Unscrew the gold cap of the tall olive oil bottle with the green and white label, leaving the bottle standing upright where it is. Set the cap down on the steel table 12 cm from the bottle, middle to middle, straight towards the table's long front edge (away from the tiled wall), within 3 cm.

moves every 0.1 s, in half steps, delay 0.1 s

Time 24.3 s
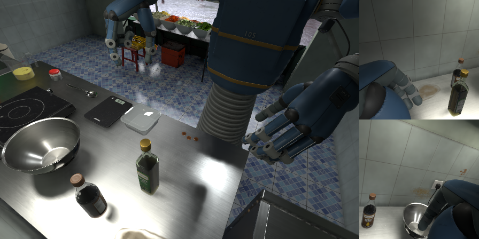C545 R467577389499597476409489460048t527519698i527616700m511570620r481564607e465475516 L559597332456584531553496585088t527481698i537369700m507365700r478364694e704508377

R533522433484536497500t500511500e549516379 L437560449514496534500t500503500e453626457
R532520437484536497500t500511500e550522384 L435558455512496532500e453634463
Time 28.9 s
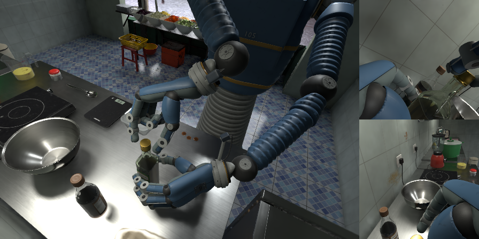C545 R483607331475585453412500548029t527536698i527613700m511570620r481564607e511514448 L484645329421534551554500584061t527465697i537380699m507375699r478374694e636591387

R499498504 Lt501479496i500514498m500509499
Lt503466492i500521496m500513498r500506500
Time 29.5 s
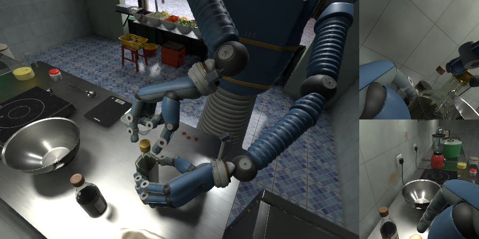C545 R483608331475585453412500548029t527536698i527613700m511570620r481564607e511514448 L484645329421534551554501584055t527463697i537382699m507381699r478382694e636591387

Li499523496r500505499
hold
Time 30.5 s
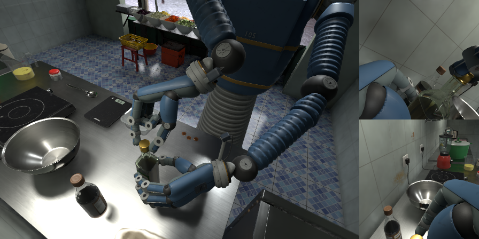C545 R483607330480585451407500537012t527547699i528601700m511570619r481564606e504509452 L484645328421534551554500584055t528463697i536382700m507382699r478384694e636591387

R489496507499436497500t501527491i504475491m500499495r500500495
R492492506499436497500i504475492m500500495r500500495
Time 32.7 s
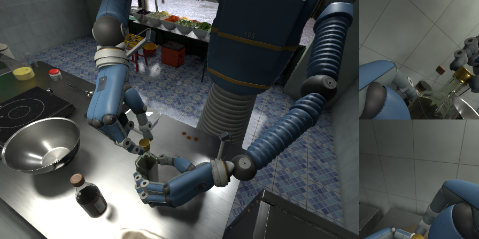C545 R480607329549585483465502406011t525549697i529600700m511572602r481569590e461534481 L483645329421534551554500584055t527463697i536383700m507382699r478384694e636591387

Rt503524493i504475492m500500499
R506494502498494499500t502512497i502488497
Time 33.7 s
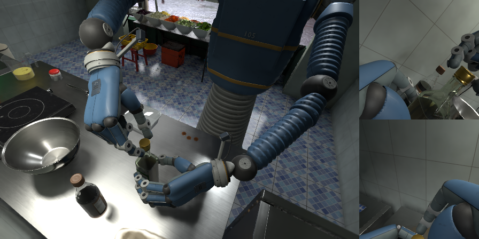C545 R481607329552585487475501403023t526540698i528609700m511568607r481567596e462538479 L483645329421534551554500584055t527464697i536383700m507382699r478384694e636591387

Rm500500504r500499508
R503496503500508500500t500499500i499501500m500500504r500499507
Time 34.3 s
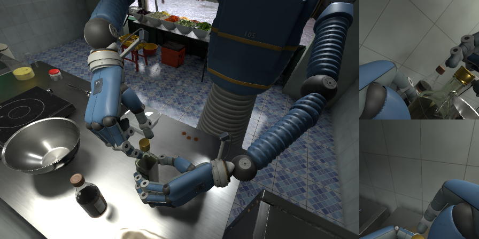C545 R481607329550585481464501407025t526539698i527612700m511569617r481565606e460530483 L483645329421534551554500584055t527464697i536383700m507382699r478384694e636591387

R508494509502538501500
R510496508502538501500
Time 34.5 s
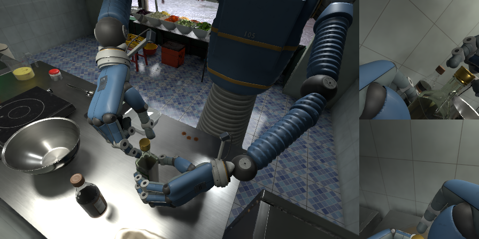C545 R481607329547584475453500411026t526539698i528612700m511569619r481565606e460523484 L484645329421534551554501584055t527464697i536383700m507382699r478384694e636591387

R513496506502536501500
R512496508501532503500e574406451
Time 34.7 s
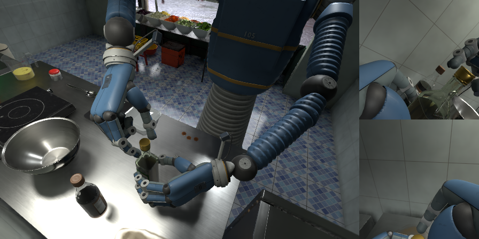C545 R481607329545584470444501417026t526539698i528612700m511570620r481565606e464513483 L483645329421534551554501584055t527464697i536383700m507382699r478384694e636591387

R510496508503530503500
R508496509503530503500e583430448
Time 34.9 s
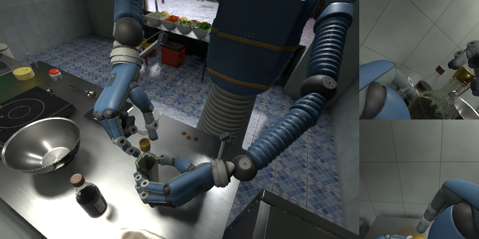C545 R481608330543584466437501422026t526539698i528612700m511570620r481565606e471503480 L484645329421534551554500584055t527464697i536383700m507382699r478384694e636591387

R507496511504532501500e568456455
R508498509503534503500e548482465
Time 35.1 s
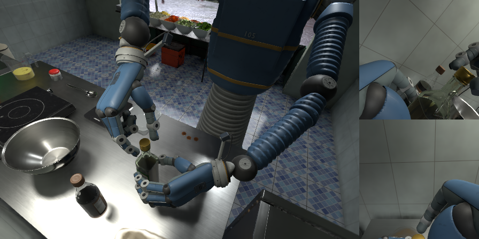C545 R481607330540584463431501428026t526539698i528612700m511570620r481565606e477496477 L484645329421534551554500584055t527464697i536383700m507382699r478384694e636591387

R508498507501544503500e531502470
R512498508501554503500e534510463
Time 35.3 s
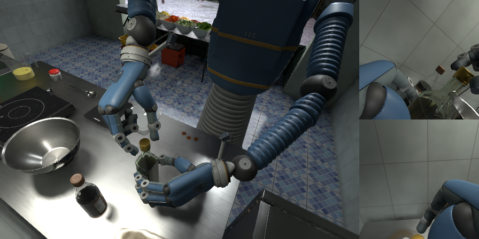C545 R481607330535585460424501435026t526539698i528612700m511570620r481565606e480494476 L484645329421534551554500584055t527464697i536383700m507382699r478384694e636591387

R514498509500566500500
R516498508500578500500
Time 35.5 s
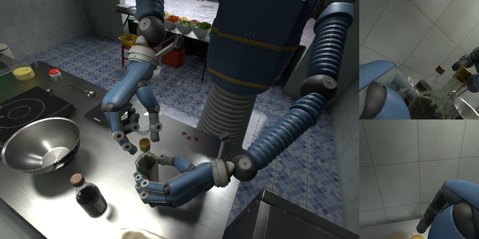C545 R481607330528585455415501448026t526539698i528612700m511570620r481565606e482493474 L483645329421534551554500584055t527464697i536383700m507382699r478384694e636591387

R519500506502586501500 L506492506
R521498505502590501500
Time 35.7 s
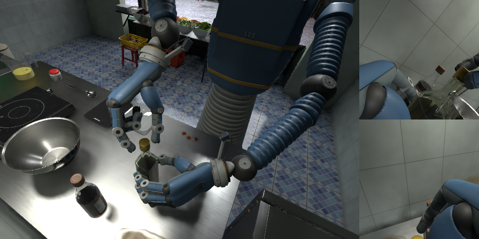C545 R481607330518584449405501467026t526539698i528612700m511570620r481565606e490492469 L483645329421534551554501584055t527464697i536383700m507382699r478384694e636591387

R522498503502590501500e619556399
R524500504502592501500e619584399
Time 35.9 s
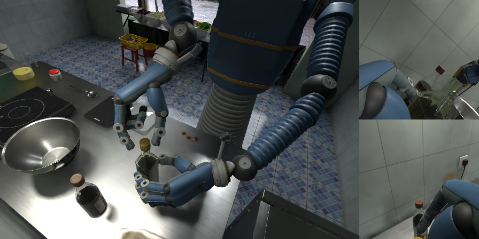C545 R481607330505584446400501492026t526539698i528612700m511570620r481565606e499493462 L484645329421534551554501584055t527464697i536383700m507382699r478384694e636591387

R522502503504586501500
R521504505504574499500
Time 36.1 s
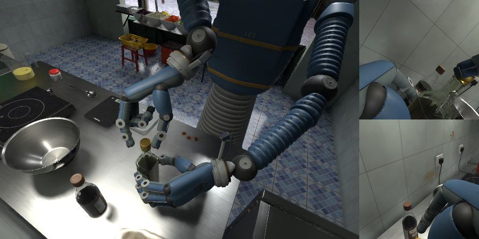C545 R481606330491584446402501518026t526539698i528612700m511570620r481565606e508499455 L484645329421534551554501584055t526464697i536383700m507382699r478384694e636591387

R519504506503556499500
R515504507501534498500
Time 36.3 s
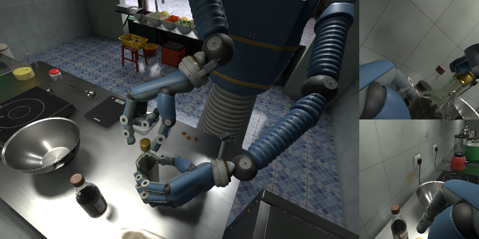C545 R482606330480584451408500538026t526539698i528612700m511570620r481565606e516505449 L484645329421534551554500584055t527464697i536383700m507382699r478384694e637591387

L502492507
hold
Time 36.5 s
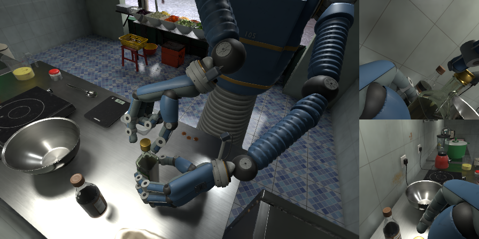C545 R483607330475585453412500547026t526539698i528612700m511570620r481565606e519508447 L484645329421534551554500584055t526464697i536383700m507382699r478384694e637591387

hold
hold
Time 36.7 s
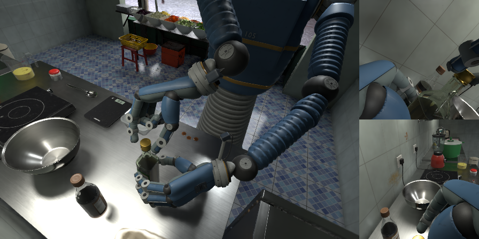C545 R483607330475585453412501548026t526539698i528612700m511570620r481565606e519508447 L484645329421534551554500584055t526464697i536383700m507382699r478384694e637591387

R502498507t500502500i500497500
R501498509500498500500t500510500i501489500
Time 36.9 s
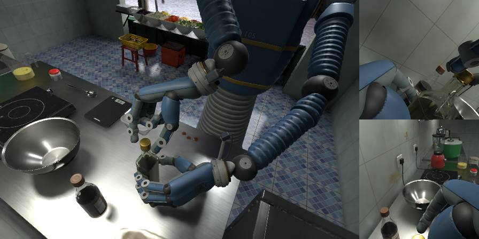C545 R483607330475585453412501548026t526539698i528612700m511570620r481565606e519508447 L484645329421534551554500584055t526464697i536383700m507382699r478384694e637591387

R499498510500490500500t500511500i501487500
R497496509500480500500t500510500i501487500
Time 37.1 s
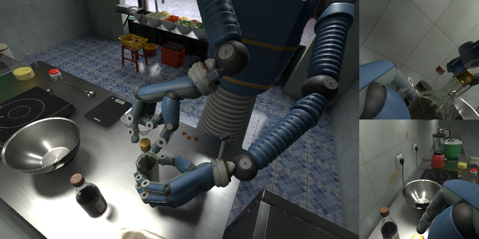C545 R483607331475585453412501547017t526545698i528605700m511570620r481565606e518507448 L484645329421534551554500584055t526464697i536383700m507382699r478384694e636591387

R493496508500464500500t500501500i500499499e452480522
R491496508500450500500t501505498i501493497m500500498r500500498e433468536
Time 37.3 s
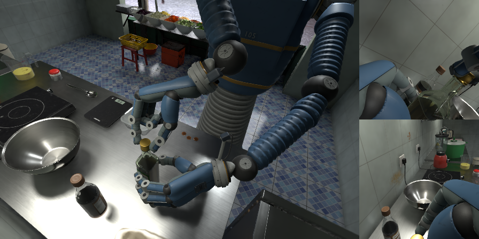C545 R483607331478584451409500542012t526547698i528601701m511570620r481565606e515504450 L484645329421534551554500584055t526464697i536383700m507382699r478384694e636591387

R489498507501442498500t501513496i502486495m500499495r500500495
R487494506501438498500t501519494i503480494m500499495
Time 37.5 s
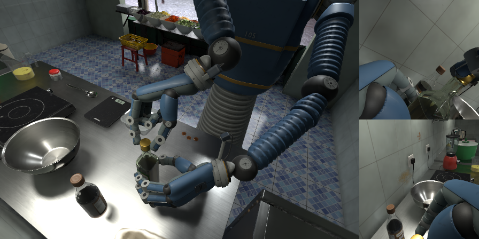C545 R483607331484584449404500529012t527547698i529600699m511570619r481565605e509499454 L484645329421534551554500584055t526463697i536383700m507382699r478384694e636591387

R489494507501436498500t501518495m500499495r500500495
R492494506501436498500t501518495m500500495r500500495e415488551
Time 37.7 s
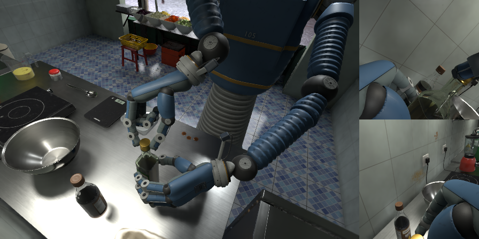C545 R482608331496585447400500507010t527548697i529600699m511569614r481565601e503495459 L484645329421534551554500584055t527463697i536383700m507382699r478384694e636591387

R492494504501436498500m500500495e412500553
R492494504501436498500m500500495r500501496
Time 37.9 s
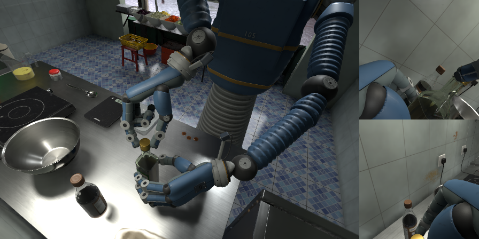C545 R482608331504585447400500493010t527548697i529600699m511569612r481565598e496493464 L484645329421534551554500584055t526464697i536383700m507382699r478384694e636591387

R491494501498436499500m500500495r500501496
R491494501498436499500m500500495r500501496
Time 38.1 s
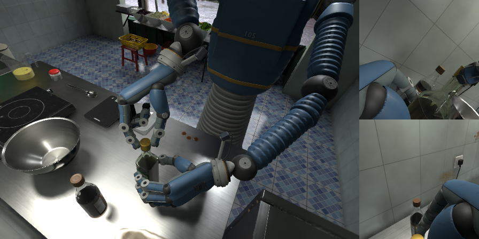C545 R482607331513585449403500475010t527548697i529600699m511569609r481566596e490492469 L484645329421534551554500584055t526464697i536383700m507382699r478384694e637591387

R492496499499436497500m500500495r500501496
R495496503501438498500
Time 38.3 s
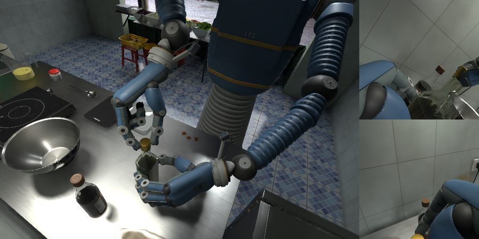C545 R482607331522585453409500458010t527548697i529600699m511569605r481566593e484493473 L483645329421534551554501584055t526464697i536383700m507382699r478384694e637591387

R497498503501446498500m500502497r500502498 Lt501466491m501510497r501504500
R501498503498458499500e482530496
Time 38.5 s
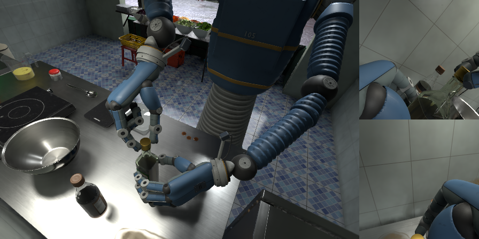C545 R481607331531585458418502442010t527548697i529600699m512569603r481567591e481494475 L483645329421534551554501584055t526464697i536383700m507382699r478383694e637591387

R504496499496468499500e484536492 L508494503
R503496497496472499500
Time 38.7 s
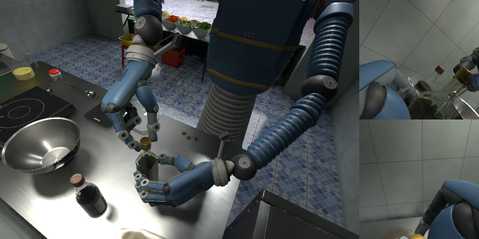C545 R482607331536585462426502433011t526548697i529600699m512571602r481568591e480494476 L483645329421534551554501584055t526464697i537383700m508382699r478383694e637591387

R502496494497472501500
R499496496497470501500
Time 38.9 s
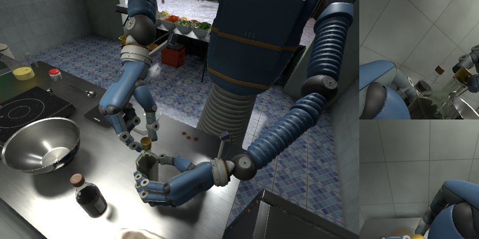C545 R482607331539585465432501427011t526548697i529600699m512571602r481568591e476498477 L484645329421534551554501584055t526464697i537383700m508382699r478383694e637591387

R496496499498470499500 L504494506501502498500
R496496501499468497500
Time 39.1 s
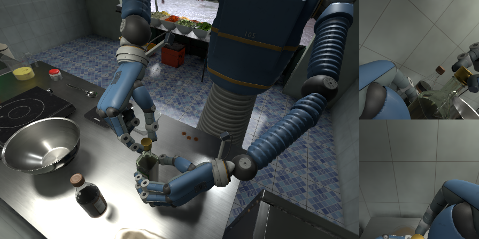C545 R482607330541586469438501421011t526548697i529600699m512571602r481568591e469506480 L484645329421534551554501584055t526464697i537383700m508382699r478383694e637591387

R496496501499464497500
R498496499497460497500 L506494506
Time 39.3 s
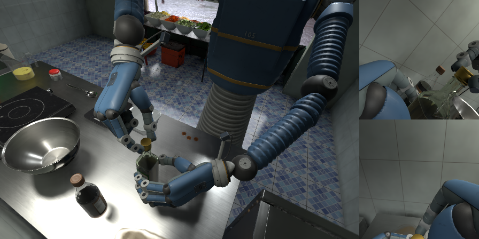C545 R481607330544586473446501416011t526548697i529600699m512571602r481568591e464516482 L483645329421534551554500584055t526464697i537383700m508382699r478383694e636590387

R499496497497458497500 L506494506500500500500
R501496498497460497500
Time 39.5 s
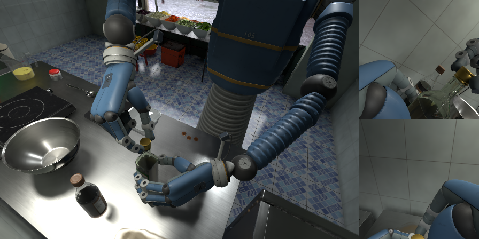C545 R481607330547586479456502410011t526548697i529600699m512571602r481568591e461526483 L483645329421534551555500584055t526464697i537383700m508382699r478383694e636590387

R503496499497464497500 Lt503465490r500505499
R504496501497474497500
